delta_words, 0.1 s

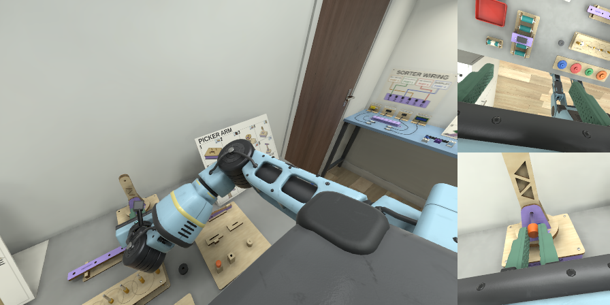R -310 478 342, -55 31 77, 81 0 58, 14. L -517 161 -65, 0 100 0, 80 0 60, 110. Base. Head -37 35. Camera 579, 0 57 82, 100 0 0

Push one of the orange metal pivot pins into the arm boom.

R right 1 down 1 near 1 tipaway 0 close 14 L left 1 away 1 B500500500
